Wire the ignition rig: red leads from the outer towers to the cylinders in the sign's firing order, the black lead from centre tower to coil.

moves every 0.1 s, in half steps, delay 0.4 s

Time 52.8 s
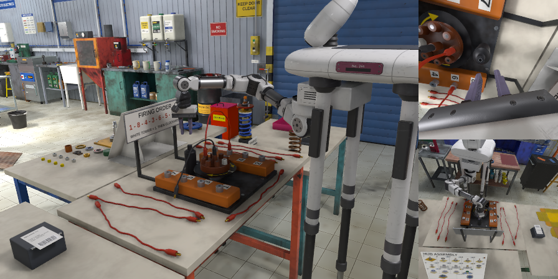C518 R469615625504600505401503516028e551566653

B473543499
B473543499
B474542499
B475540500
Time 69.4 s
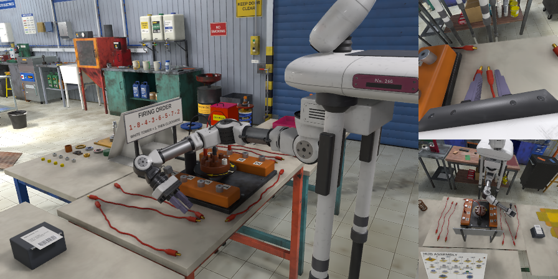C518 R477653522572562469460500408029e515598578

R500500500
hold
hold
R507514497500502500500
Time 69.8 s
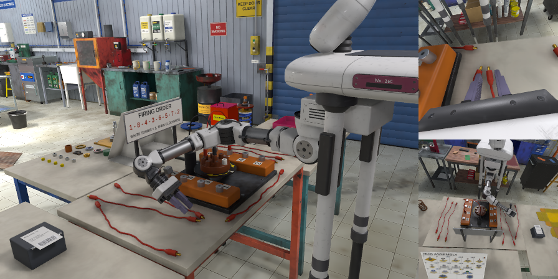C518 R477654522572562469460500408029e515598578

R513530495500504500500
R515534494
R511530496500502500500e503512503
R509524496e503506503
R507520497e500506500
R504512499
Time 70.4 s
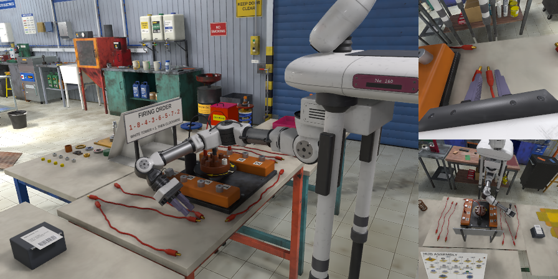C518 R479658522572562467459500409029e517601579

R502508499
hold
hold
R500500500500500500472
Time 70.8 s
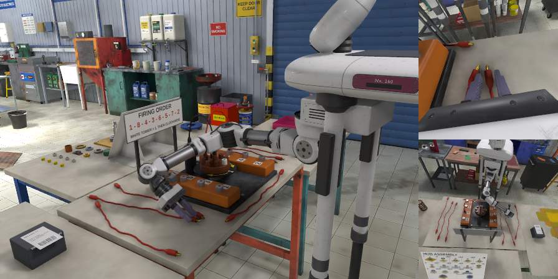C518 R481662521572561467458500409029e517602579

hold
hold
hold
hold
hold
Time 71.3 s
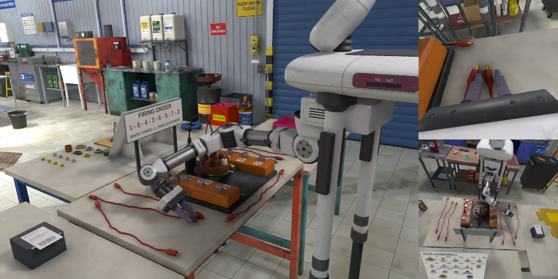C518 R481663521572561467458500409029e517603579

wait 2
R500478500501500502500
R501452502505500507500
R499432513513502517500
R496428529519504527500e529420530
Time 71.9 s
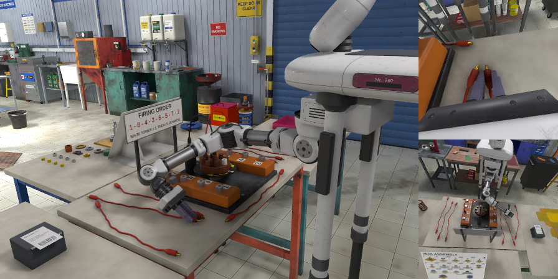C518 R481663521572561467458500409016e517603579

R494440545520506531500
R495456553521506533500
R499466558521506533500
R503472563521506533500
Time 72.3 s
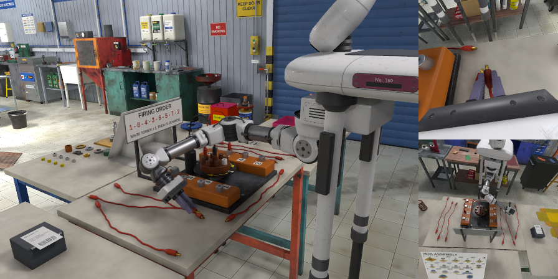C518 R480651524563572472457503410016e521591584

R505472564521506533500e565440531
R505468564521506533500
R502464561523506532500
R497460559521506533500
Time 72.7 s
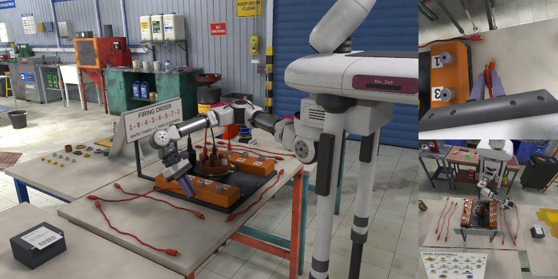C518 R480643536543589482452505413016e533579592

R487458554521504533500
R479456551521506533500e546488514
R474454551521506533500e541494512
R475458552521506533500e543502516
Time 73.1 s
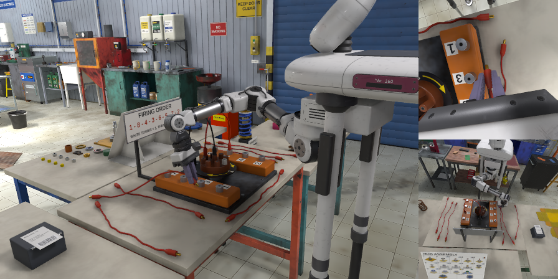C518 R480635549519598495447507416016e548567596

R491460559521506533500e555508520
R510466569521506533500e574506521
R535476581521506533500e604502520
R555486588520506531500e626502516
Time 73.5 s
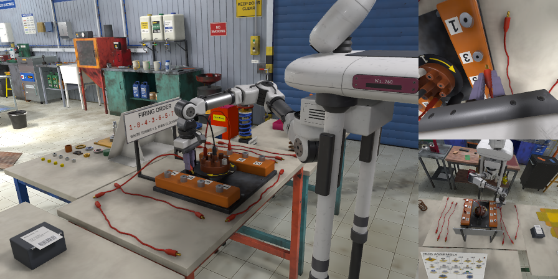C518 R476626560495599510442506419016e557565599

R564494593520506529500e634512508
R559500593518506525500e629522502
R542508587516506524500e604530496
R521510576514504520500e574532497
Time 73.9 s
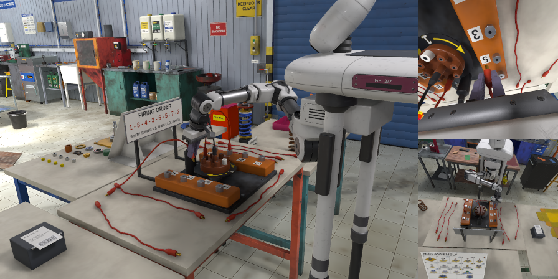C518 R482620577473593526437503422016e578566603

R502510555510502515500e540526499
R490510534507502512500e513520501
R488506520
R493504509501500504500
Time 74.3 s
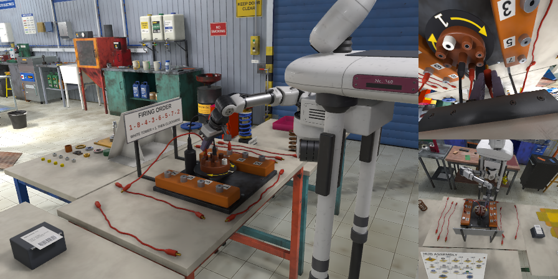C518 R491621595459583537434501425016e601571603

R495500504501500502500
hold
hold
hold
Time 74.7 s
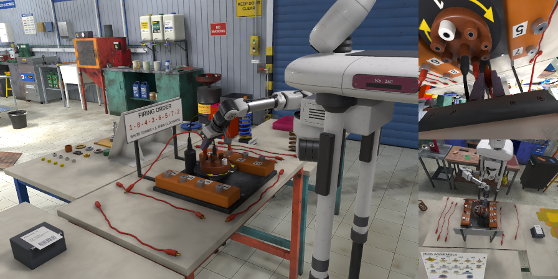C518 R489623600454579540433500425016e602574603

hold
R500510500
R499520503
R499524503503500501500
R500524500
R499518498500500500500
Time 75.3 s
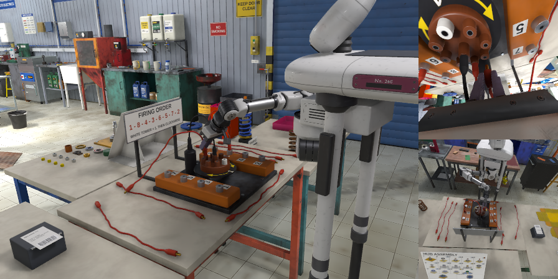C518 R489623600454579541433499425016e602575604

R500514500
R500512500
R500512500e500500500
R500508500
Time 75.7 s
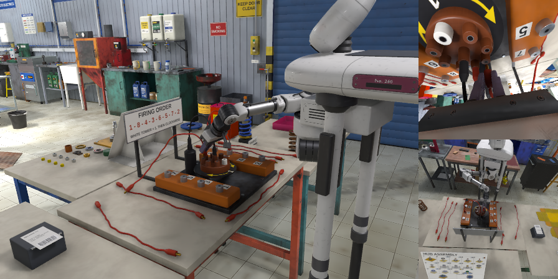C518 R489628600454578541433500426016e602578604

hold
hold
R500510500
R500518500
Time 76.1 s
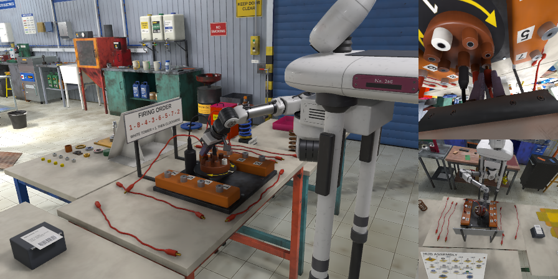C518 R489630601454579541433500426016e602578604

R500522500497500499500
R500520500497500497500
R500516500
R500514500500500500500
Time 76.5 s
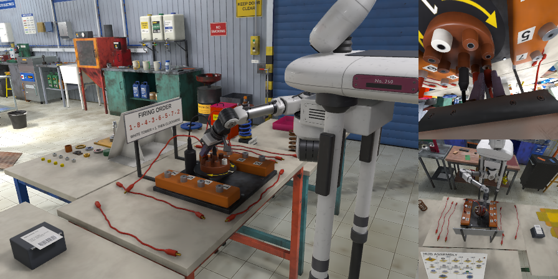C518 R489631601454579541433500426016e602579604

hold
hold
R500506500
R500498500
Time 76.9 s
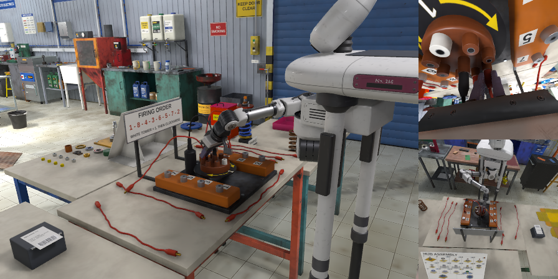C518 R489633601454578541433500426016e602580605

hold
hold
hold
hold
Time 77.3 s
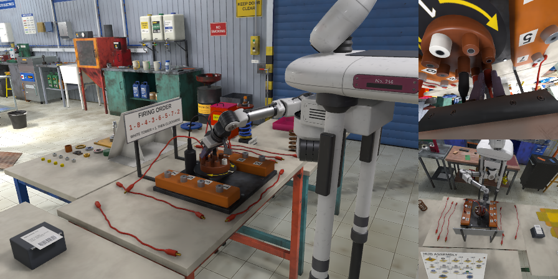C518 R489633600453578542433500426016e602580605

hold
R500500500500500500512
hold
hold
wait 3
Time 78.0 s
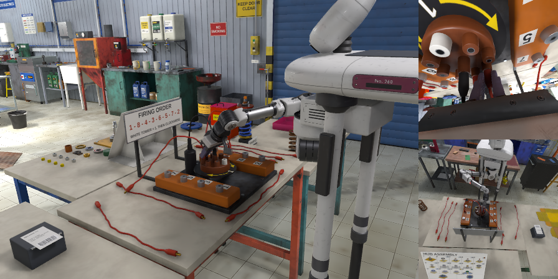C518 R489633601454579541433500426016e602580605

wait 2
R515488488
R525474475498502501500e521478492
R519466467493512505500
R503472463487524509500
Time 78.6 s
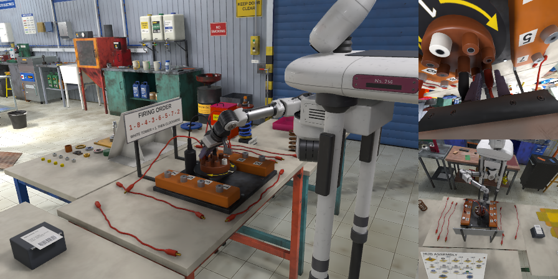C518 R489633601454579541433500426028e602580605

R473486463482530514500
R448498466482532514500
R433506470482532514500e406510513
R425510471482532514500e402508508
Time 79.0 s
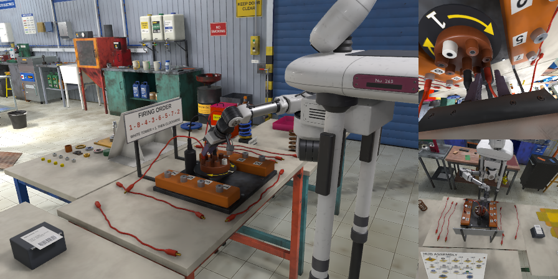C518 R492627594455579541427494432028e603577604

R421510473483532513500
R423508474483530513500
R429506476483530513500
R436504478482532514500
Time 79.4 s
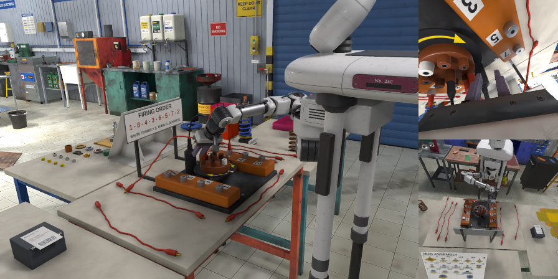C518 R479627588457580541415478453028e584580607

R440502478482532514500e428516487
R443500479483532513500e434508485
R444500483483532513500
R446504487483532511500
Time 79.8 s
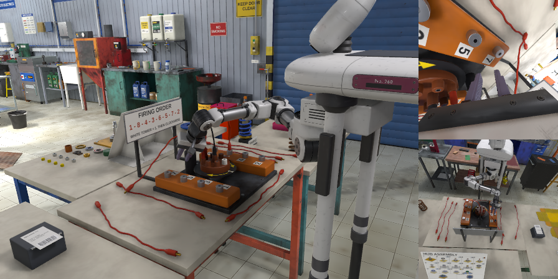C518 R464629582459582541409465477028e565584606

R447506490483530511500
R446508493483530513500
R445510496482532514500
R444512498481532512500e453516477
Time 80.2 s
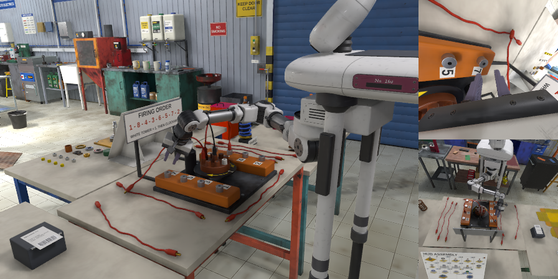C518 R452629579462583540410456504028e551587602

R442512501483532511500e452514476
R442510501483532511500e451514474
R442508501483532511500e455512472
R441506503483532511500
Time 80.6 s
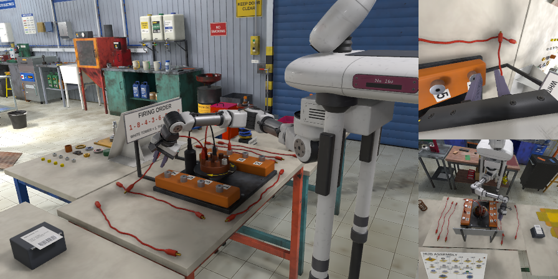C518 R440632578464585537418451531028e541592598

R441504503483530511500
R442508505483530511500
R445514506481532512500
R451522506482532509500
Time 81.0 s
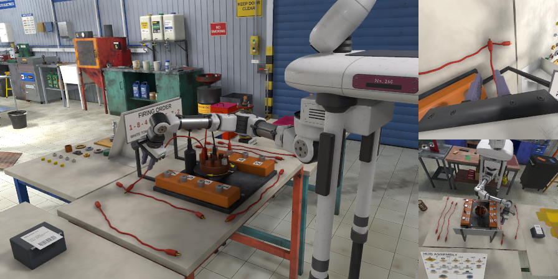C518 R427633578466587535433451556028e530595591

R462530506486528508500
R472536506488524507500e482514481
R483534506491516505500
R490528506495510504500
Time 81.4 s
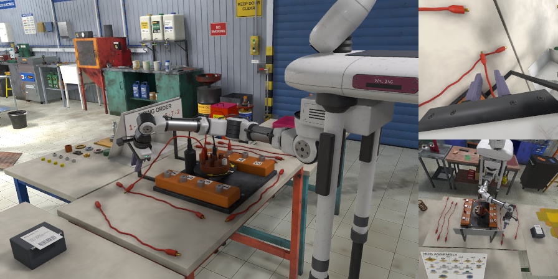C518 R416636579467589531451456576028e521598584

R494518502499506503500
R498510501499504503500
R500504500
hold
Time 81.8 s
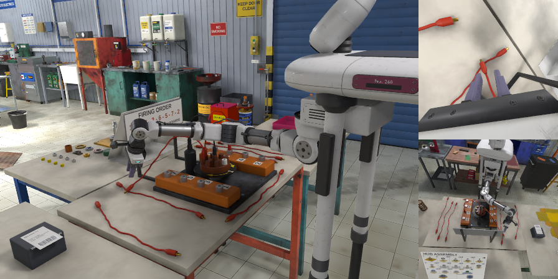C518 R411643580468590529463460584028e518601581

hold
hold
hold
R499508503495498498500
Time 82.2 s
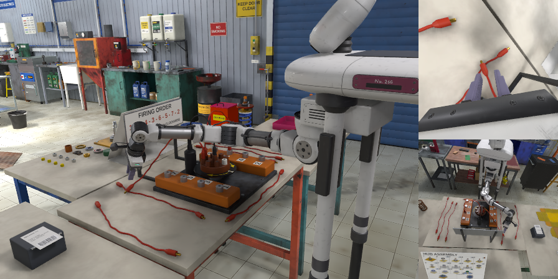C518 R411645581468590529465460585028e518602581

R495518504489494494500
R493532505482490492500
R493542505477488492500
R494542507480490493500
R493534505487494494500
R494532502492496497500
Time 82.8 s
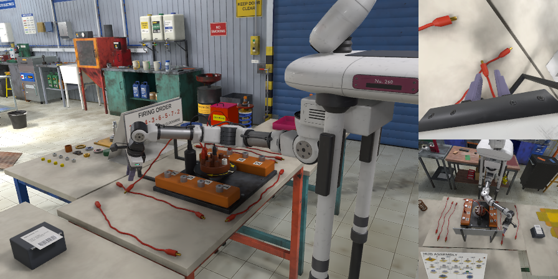C518 R410648581470593521461468586028e517604579

R496530501
R497526503
R498518501500500500500
R498514501e499498498
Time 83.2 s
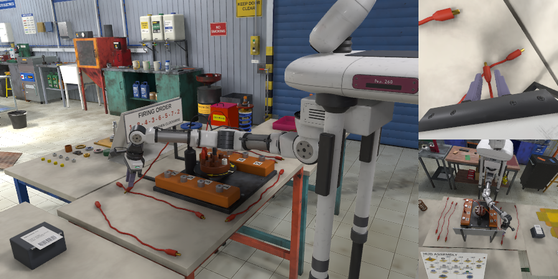C518 R409656582474596509455479587028e515607576

R498508501
hold
hold
R499500498500500500472
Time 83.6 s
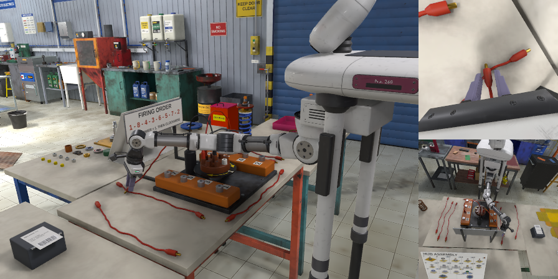C518 R409661583474596508455480587028e514609575

hold
R500500500
hold
hold
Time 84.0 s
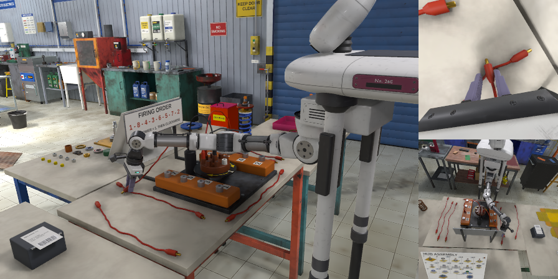C518 R408661583474596509455480587028e514608575

hold
hold
hold
R502478499502496499500
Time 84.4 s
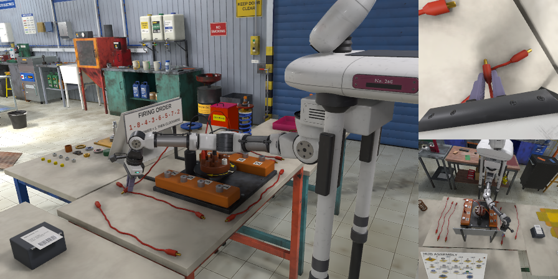C518 R408661583474596509455480587016e514608575

R506452498504492499500
R519434495514484497500
R538432487521476492500
R557448482524474489500e532470539
R569466478523472487500
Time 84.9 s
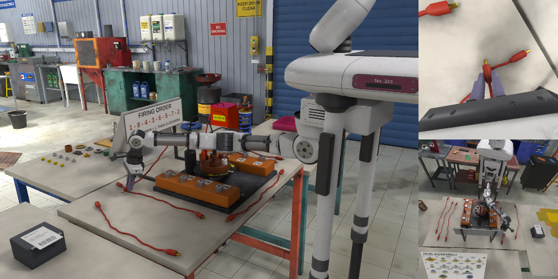C518 R409657582474596509452479585015e514606576

R576480475522472485500
R580482474522472485500
R580480474522472485500e536482531
R578476474522472485500e529472525
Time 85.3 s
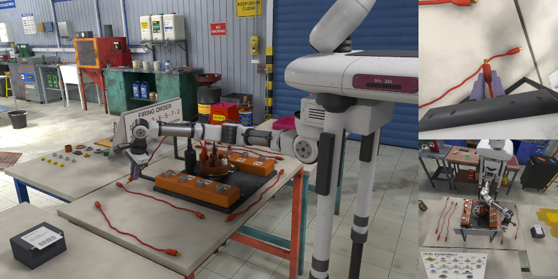C518 R420645579477595520436470570015e521601584

R576472475524472484500
R574472476524472484500
R572474476521472483500
R570476477521474483500e525446514
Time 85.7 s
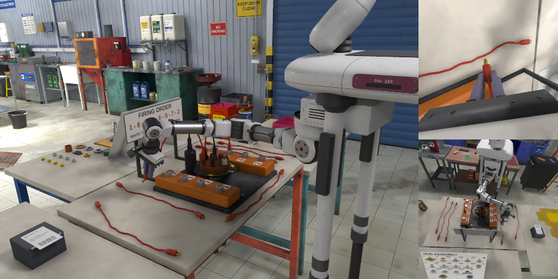C518 R436641573481593532420467550015e529597591

R570478477524474484500e528414511
R572478475524472484500e527406504
R574478474522472485500e526424501
R574478474521474483500e524442501
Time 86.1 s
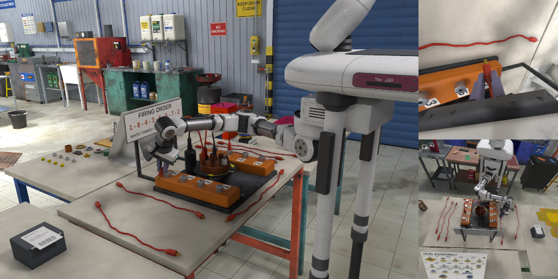C518 R451635568483589543409470527015e535590595

R577474472522474485500
R578470470522472485500
R575472473524472484500
R567480479524476484500e510460494
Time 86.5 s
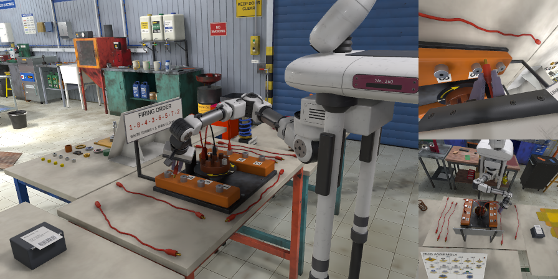C518 R467630563482582555403477503015e541573595

R548494490520480486500
R529506502517484487500
R512512510511488489500
R502514512508492493500
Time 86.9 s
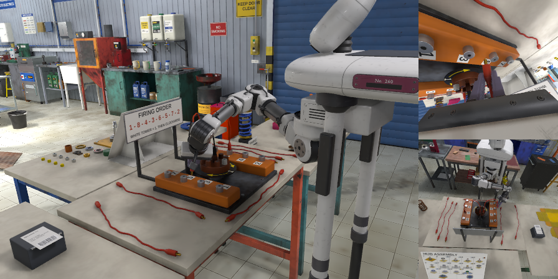C518 R483625557478574564403489480015e544565594

R500512511505496496500
R498506507
R499504503
R500502500499500498500
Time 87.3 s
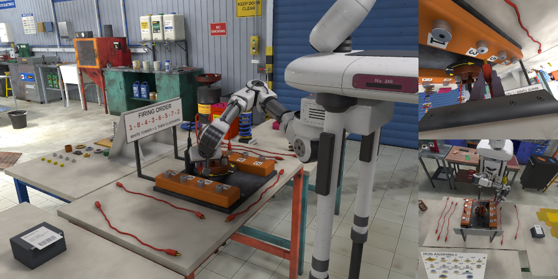C518 R487626558478570568404498470015e545563594

hold
hold
hold
R499508503
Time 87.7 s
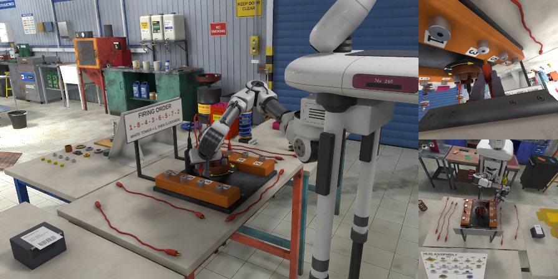C518 R486628560478569569405500469015e545564594

R498518505502500499500
R500522504
R500522500
R499518498
R500514500e497500499
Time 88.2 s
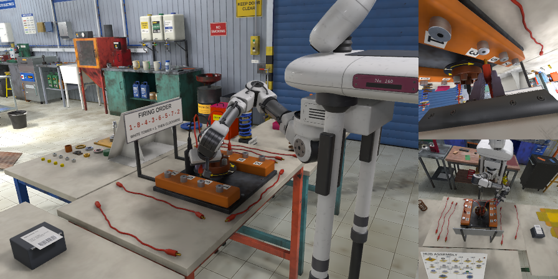C518 R486629560478569569405501469015e544565594

R500514500
R500512500
hold
hold
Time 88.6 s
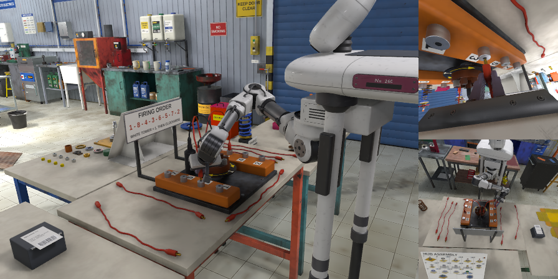C518 R486633560478569569405501469015e543566594

hold
R500510500
R500518500
R499522503497500499500
R499520503495500498500
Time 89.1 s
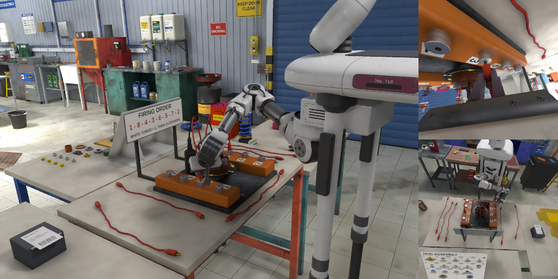C518 R486635560478569569405501469015e543567594

R499514503497500499500
R498512501500500500500
hold
hold
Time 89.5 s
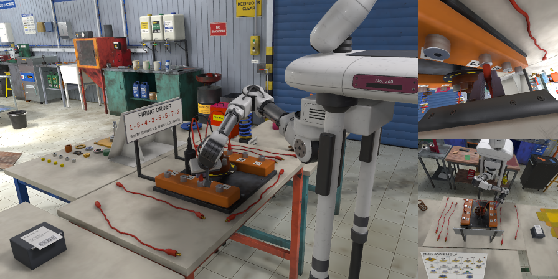C518 R486637560479569569405501469016e542569594

R499504503
R499498503
R499496503500498500500
hold
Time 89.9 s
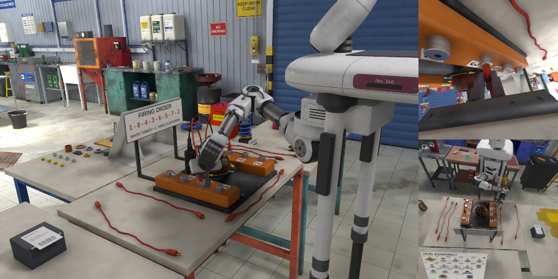C518 R486637560478568570405501469015e541569594

hold
R498498501
R500500500503502501513
hold
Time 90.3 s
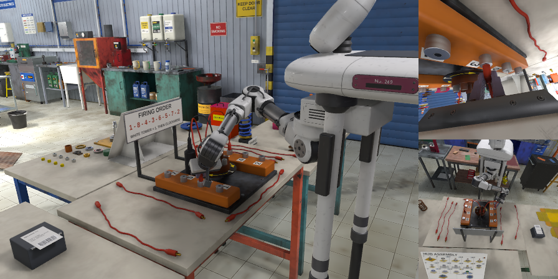C518 R486637560478569569405501468015e542569594

R498500501500500500500
hold
R500500500
hold
hold
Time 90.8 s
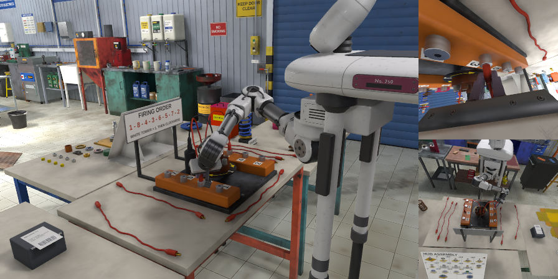C518 R486637560479569570405501469028e542569594

R506488483e490486491
R512476463502498499500e479470478
R509474458505488490500e477464474
R502480467507478480500e482470477
R491488478508472477500e484478480
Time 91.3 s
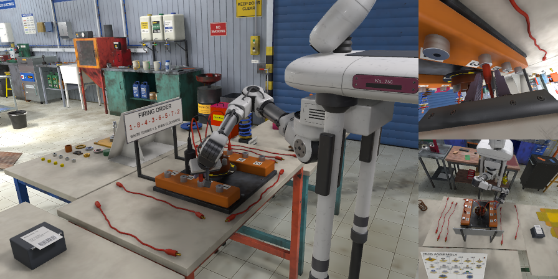C518 R487636559478569569405501469028e541568594

R483492483510472477500
R474496489512472476500
R469500493514472475500
R465502498514472475500
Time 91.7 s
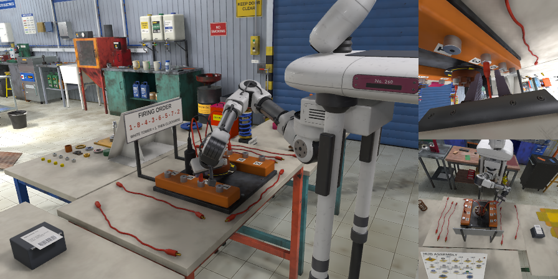C518 R487632552477568570409511459028e538563589

R462504502514472475500
R459506505515474477500
R456506508515474477500e484488480
R455506511515474477500e486488482
